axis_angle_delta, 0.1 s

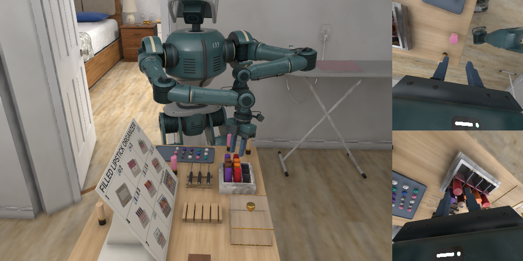R 497 13 102, 7 -16 -98, 91 42 0, 33. L 312 102 138, 0 0 -100, -94 35 0, 42. Base. Camera 1500 -453 736, -86 26 -44, 30 96 -1

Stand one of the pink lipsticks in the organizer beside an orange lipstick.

right position: 0.2 -2.3 4.2; rotation: 0.94 0.35 -0.04 1.0; gripper: 4.2
left position: 0.5 -3.2 -1.3; rotation: -0.77 -0.13 -0.62 0.1
